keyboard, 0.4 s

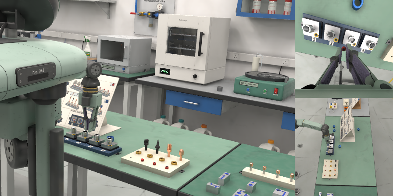R -213 487 1536, 0 100 0, 95 0 -33, 11. Base. Camera 584, 1 22 98, 100 -7 0

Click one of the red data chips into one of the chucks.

> a62 f9 w45 x11
